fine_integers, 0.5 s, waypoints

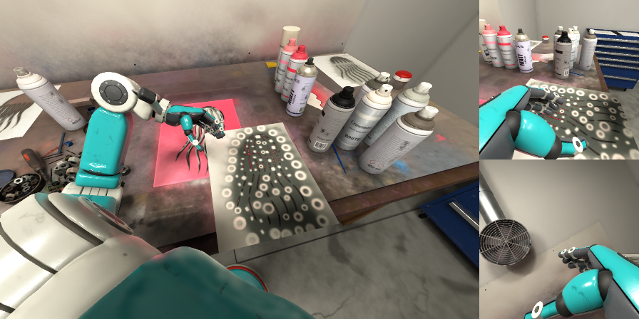R 309 86 425, 17 99 4, 95 -17 25, 63, tips 10 -8 81, 14 69 82, 3 70 83, -8 70 80, -19 69 68. L 263 202 156, -20 -78 -59, -98 21 5, 43, tips 10 -5 82, 14 -57 83, 3 -58 82, -8 -58 80, -19 -60 72. Head 31 52. Camera 102 40 381, 53 31 -79, 51 -86 0
30879,8560,42495,-11891,-12991,-15400,6340,982,-761,8133,1394,6941,8211,259,6984,8273,-830,7005,8029,-1856,6864,6761,26323,20161,15616,14665,-17675,6830,4272,1006,-487,8232,1390,-5717,8292,266,-5782,8236,-825,-5822,8036,-1865,-5988,7171,5330,9112

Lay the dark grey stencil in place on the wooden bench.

30896,8558,42492,-11873,-12992,-15409,6340,982,-761,8133,1394,6941,8211,259,6983,8273,-829,7005,8029,-1856,6864,6761,25757,11073,11405,8216,-22870,1019,4413,1013,-361,8224,1387,-5757,8290,269,-5820,8237,-827,-5779,8041,-1862,-5997,7238,5349,9105
